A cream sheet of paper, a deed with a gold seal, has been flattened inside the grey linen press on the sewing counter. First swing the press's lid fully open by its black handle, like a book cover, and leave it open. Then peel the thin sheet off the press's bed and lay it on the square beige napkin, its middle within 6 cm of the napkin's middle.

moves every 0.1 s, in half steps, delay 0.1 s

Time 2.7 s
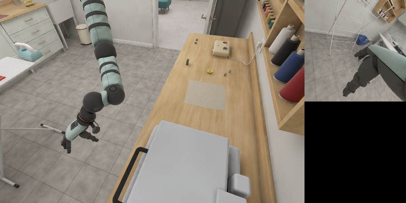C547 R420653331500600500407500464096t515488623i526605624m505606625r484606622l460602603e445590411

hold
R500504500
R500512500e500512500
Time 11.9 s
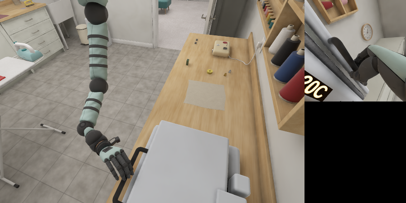C547 R474649299556538426541410485012t515533624i521558625m505561626r488559623l470557610e422640413

Rt500499500i500495500
Rt500506498i500496498m500496498r500498499l500500499
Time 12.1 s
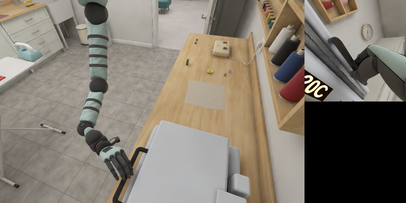C547 R474649299556538427541410485010t515534624i521556626m505562626r488561622l471553610e422640413

Rt502520493i499489495m500492497r500497499
Rt504532485i499483491m500490495r500496499
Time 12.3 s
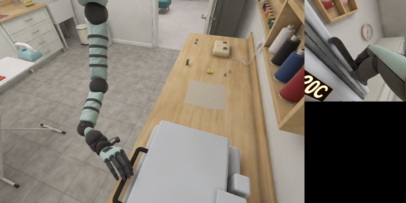C547 R475649299556538427541410485008t515535624i521555625m505561625r488560621l471553609e422640413

Rt504534483i499482491m500489495r500495498
Rm500489495l500500501
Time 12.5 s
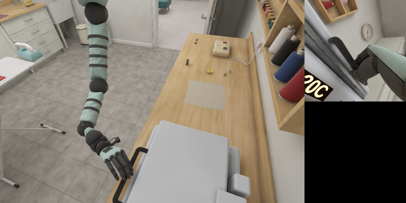C547 R475649299556538427541410485004t515537623i521553624m505560625r488560621l470554609e422640413

Rt504531484i499484493
Rl500499500
hold
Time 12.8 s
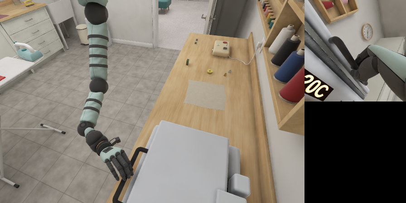C547 R475649299556538426542410485004t515538623i521553624m505560625r488560621l470554610e422640413

hold
R497492502
R497484502501500502500
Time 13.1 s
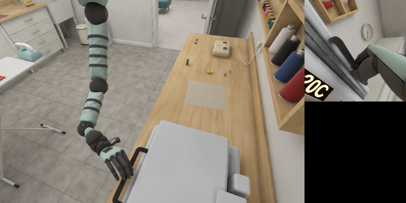C547 R475649299556538426542410485004t515538623i521553624m505560625r488560621l471553609e422640413

R497466502503500505500
R497446502503500510500
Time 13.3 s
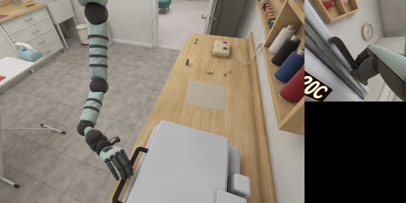C547 R475648299555540427543411484004t515537623i521553624m505560625r488560621l471553609e422641413

R501424502503500512500
R504414500507500515500
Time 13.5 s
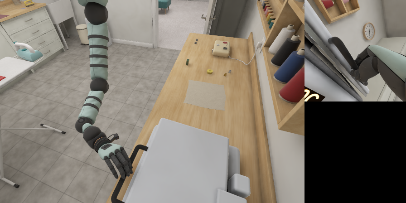C547 R475642299554543428547413483004t515537623i521553624m505559625r488560621l471553609e422641414

R511402498506500517500
R514400496507500519500
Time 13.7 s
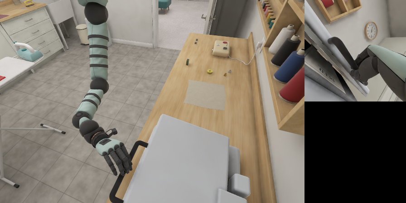C547 R476633299551549429552417481004t515537623i521553624m505559625r488560621l471553609e422641414

R519400493507500519500
R525400492506500517500
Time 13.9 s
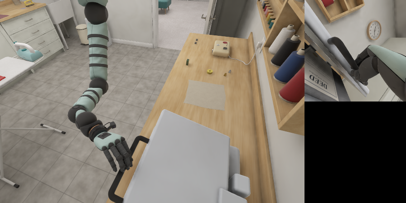C547 R477626298548553430557421479004t514537623i521553624m505559625r488560621l471553609e423639411

R530398491506500517500
R533400489507498519500
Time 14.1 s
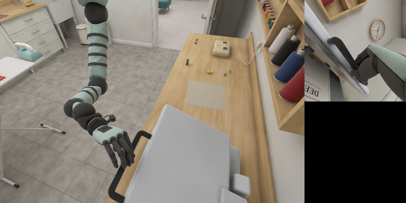C547 R480614297543559432564427476004t514537623i521553624m505560625r488560621l471553609e424634406

R539404488507498519500t506532484i499485493
R541408487507500519500
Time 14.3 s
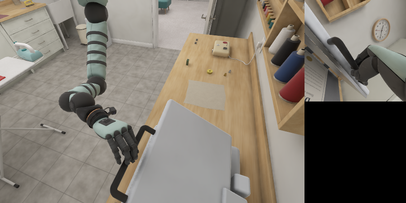C547 R484604295538565434570433475004t514537623i521553624m505560625r488560621l471553609e426627399

R547410485506500517500
R551412483506500517500
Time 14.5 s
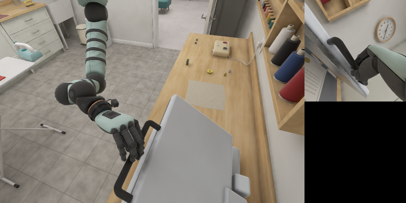C547 R489596294533569436575439473004t514537623i521553624m505560625r488561621l471553609e429619392

R555416483506500517500
R557418482506500517500
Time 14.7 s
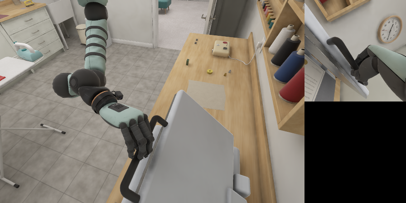C547 R494588292528573438579446471004t514538623i521553624m505560625r488561621l471553609e432609386

R555428483505500516500
R550438486504500514500
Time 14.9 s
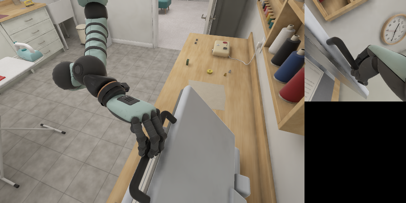C547 R500581289522576440583452470004t514538623i521553624m505560625r488561621l471553609e437598382

R539450491502500511500
R531460493501500506500m500489495r500493497
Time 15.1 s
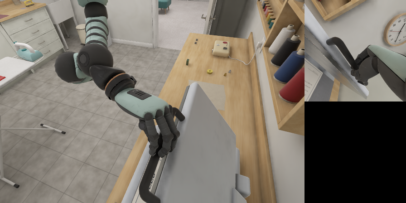C547 R505576288518579441585457469004t514538623i521553624m505560625r488561621l471553609e442589380

R526466493500500504500
R525466494500500504500
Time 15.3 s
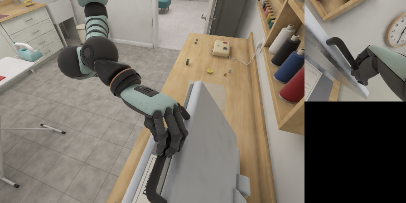C547 R507574287516580442586460469004t514538623i521553624m505560625r488561621l471553609e444583379

R520472497499500503500
R513476499498500501500
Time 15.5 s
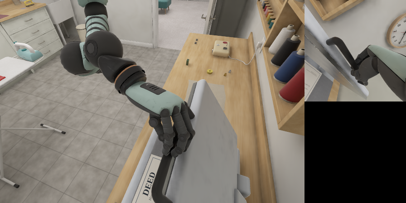C547 R510572286514581443587462468004t514538623i521553624m505560625r488561621l471553609e447579378

R508482502
hold
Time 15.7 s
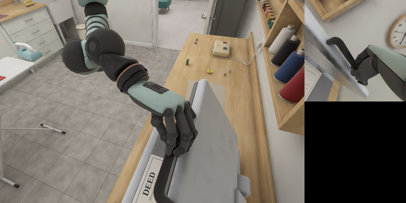C547 R510572286513581443587463468003t514538623i521553624m505559625r488561621l471553609e448577378

hold
R502486503
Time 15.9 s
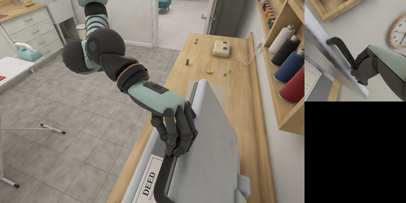C547 R510572286513581443587463468003t514538623i521553624m505559625r488561621l471553609e448577378

R499494503498500497500t505524489i499489495m500491496r500495498
R500496504498500497500t502508498i500496499m500497499r500498499
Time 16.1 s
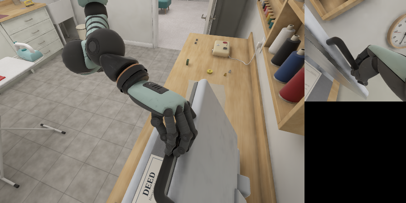C547 R510572286513581442587463468003t514538623i521553624m505560625r488561621l471553609e447578378

Rt500499500i500501500m500501500r500500499
Rt500499500r500501500l500501500
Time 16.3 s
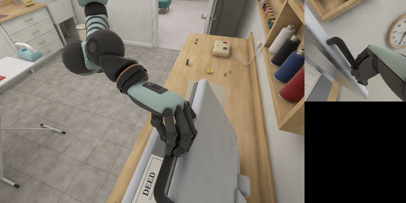C547 R510572286514580442587462469005t515537623i521554625m505560626r488561621l471553609e447579378

R499496503t500499499i500500499l500502500
Ri500500499m500500499r500501500
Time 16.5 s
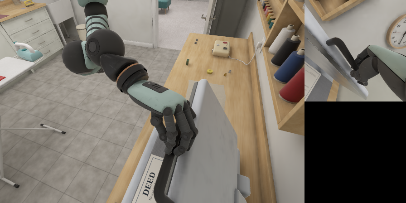C547 R510571286514580442587462469008t514535623i521555625m505561626r488562621l471554609e447579378

Rt500498500i500502500m500503500r500503500l499504500
Rt500493500i501509500m500507499r499507500l498508500
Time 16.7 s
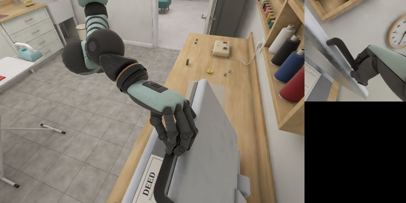C547 R510571286514580442587462469009t514535623i521556625m505562626r488563621l470555609e447579379

Rt500488501i501515500m500510499r499510501l497513500
Rt500488501i501515500m500510500r499511501l498511501
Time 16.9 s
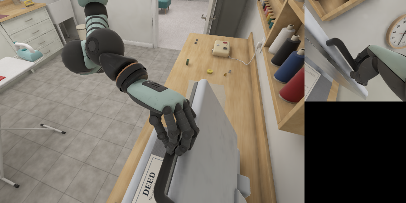C547 R510571286515580442587462469018t514531623i522561625m505566625r487567621l469560609e447579379

Ri501509500m500505500r499506500l498509500
Rt500497501i500503501m500501501r500502500l499506500
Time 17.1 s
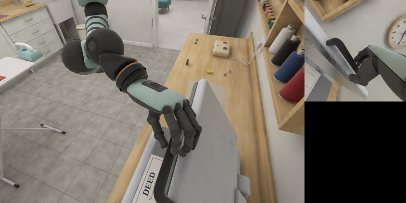C547 R510571286514580442587462469031t514524624i523570625m505572625r487573622l468567609e447579378

Rm500499500r500499500
Rt501500500r500498500
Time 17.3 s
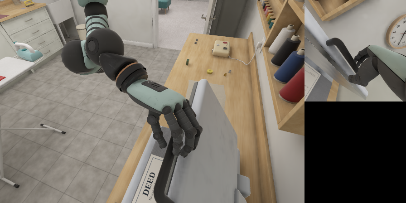C547 R510571286514580442587462469037t514521624i523573625m505573625r487575621l467571609e447579378

Rr500498500
hold
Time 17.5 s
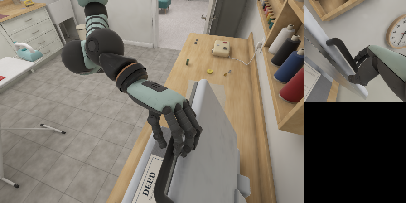C547 R510571286514580442587462469036t515521624i523573626m505573625r487574622l467573609e447579378

hold
R497490502t500498500i500501500m500502500r500502500l500502500
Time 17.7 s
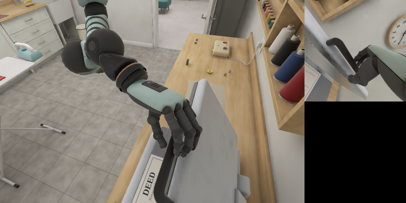C547 R510571286514580442587462469036t515521624i523573626m505572625r487573622l467573609e447579378

R490478503t500495500i500505500m500505500r500505500l499506500
R481466507497500502500t500492500i501507500m500508500r499507500l498508500
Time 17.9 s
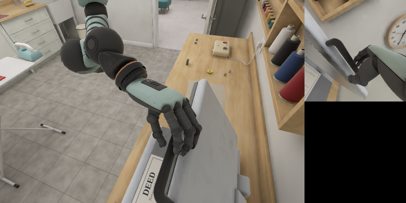C547 R510570287515580442587461469038t515520624i523573626m505574625r487574622l466574609e447578378

R470462511493498504500t500494500m500506500
R455472518488498512500
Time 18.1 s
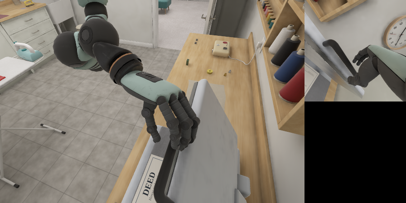C547 R507565287514579440587462470048t515515624i523578626m505579625r486578622l465580609e446576378

R445490524483498518500
R444514527482496520500r500501500
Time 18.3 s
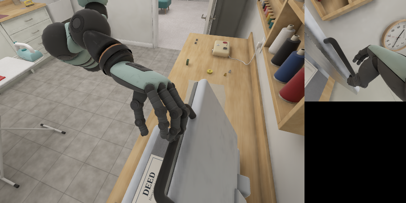C547 R501563289510576436589465472051t515514624i523580626m505580625r486580622l465581609e443576377

R443536525485496521500
R452560522490498515500
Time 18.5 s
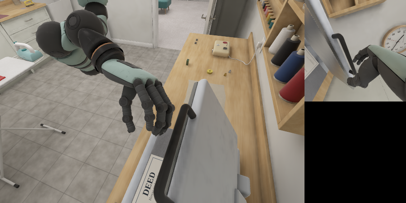C547 R495565292505572430592470476052t515514624i523580626m505580625r486580622l465581609e440581377

R462582518499500510500
R475594513509500504500
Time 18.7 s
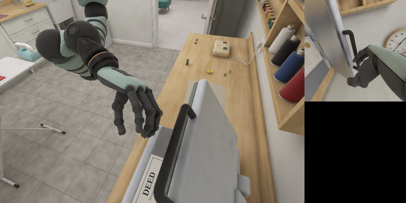C547 R490572294502570428594474477052t515513624i523580626m505580625r486581622l465581609e437588379

R488598507518500499500
R495600503523500495500
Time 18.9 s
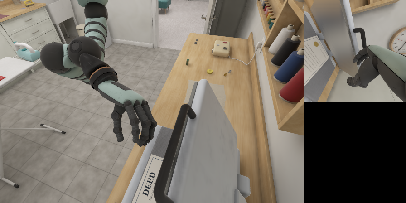C547 R487583296502573432594476476052t515513624i523580626m505580625r486581622l465581609e435595380

R500600500528498492500
R500598500531500493500
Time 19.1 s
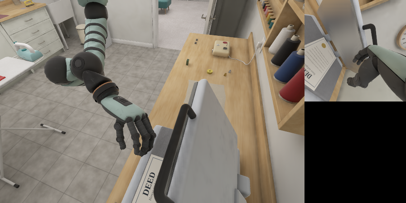C547 R487595296503579439594476474052t515513624i523580626m505580625r486581622l465581609e434599382

R500598500533502492500
R502594499532504487500
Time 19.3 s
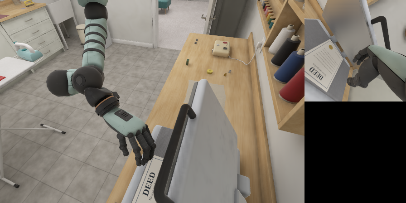C547 R487606297506586449593477471052t515513624i523580626m505580625r486581622l465581609e433601383

R499592498531508486500
R500590500531512486500
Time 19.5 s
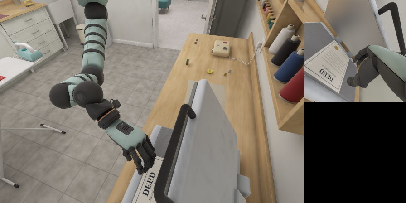C547 R487617297509591460591476466052t515513624i523580626m505580625r486581622l465581609e433603383

R500586500529514487500
R499582498527516486500
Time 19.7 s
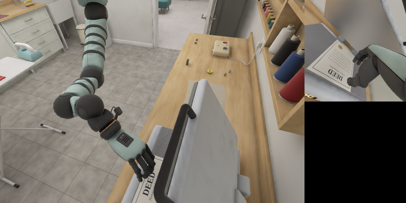C547 R487627297512595471588476459052t515513624i523580626m505580625r486581622l465581609e432605384

R500580500525516487500
R500572500518512491500
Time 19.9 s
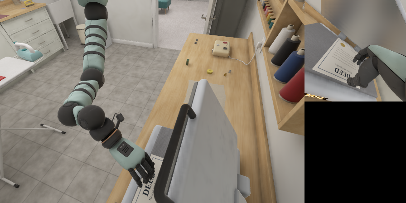C547 R487637298516597481584477451052t515513624i523580626m505580625r486581622l465581609e432606385

R500562500510508494500
R500554500505506497500
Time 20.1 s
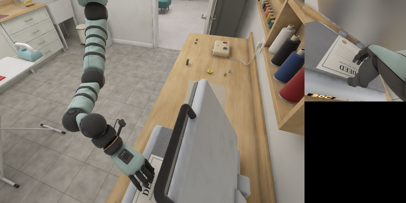C547 R487644298518597486581477446052t515513624i523580626m505580625r486581622l465581609e431608386

R500542500
R502530499
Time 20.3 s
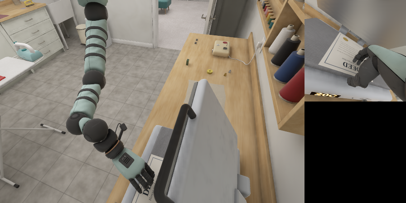C547 R487650298519597488580478444052t515513624i523580626m505580625r486581622l465581609e432610387

R500518500
R500508500
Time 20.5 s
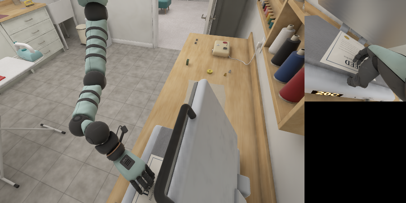C547 R488653298519597488580478444052t515513624i523580626m505580625r486581622l465581609e432612388

hold
hold
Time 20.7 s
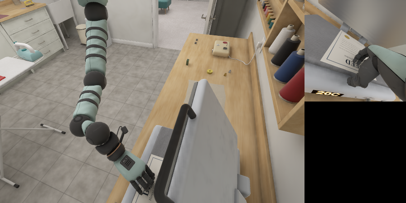C547 R488654298519597487580478444052t515513624i523580626m505580625r486581622l465581609e432612388

hold
R500502500
R500508500
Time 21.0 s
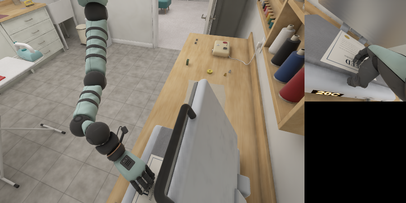C547 R488654298518597487580477444052t515513624i523580626m505580625r486581622l465581609e432612388

R502512499
R502510499
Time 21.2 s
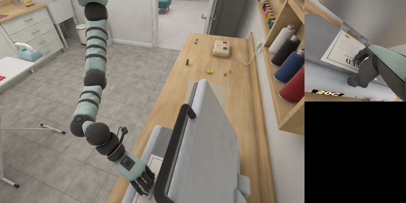C547 R488655298518597487580477444052t515513624i523580626m505580625r486581622l465581609e432613388

R497508502
R487508506
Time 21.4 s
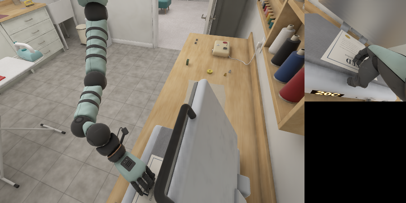C547 R488655297519597487580477444052t515513624i523580626m505580625r486581622l465581609e432613388

R479508508
R474508511
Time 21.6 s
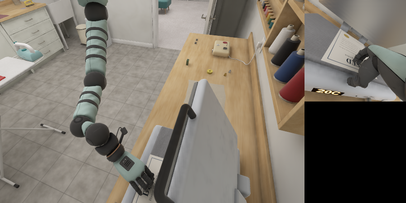C547 R486655298519597486580477445053t515513624i524581626m505582625r486581622l465581609e431613389

R473510514
R471510513m500497500
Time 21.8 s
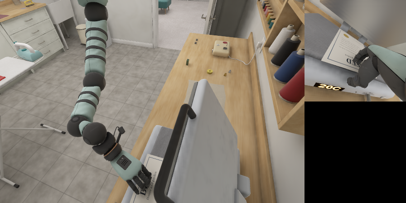C547 R484655299519597486580476445053t515513624i524581626m505582625r486581622l465581609e430615389

R472512512i500499499m500497501
R477512512i500498499m500496501
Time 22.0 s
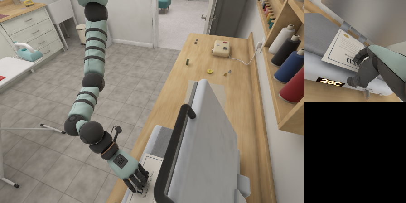C547 R481655300519597486580476445054t515513624i524582626m505583625r486581622l465581609e428616390

R483512510
R490512506m500493500
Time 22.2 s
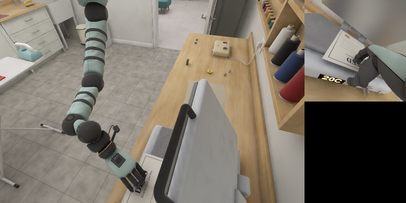C547 R479655300520597486580476445054t515513624i523580625m505585626r486581622l465581609e427617391

Ri500500501m500492500
Ri500501501m500491500
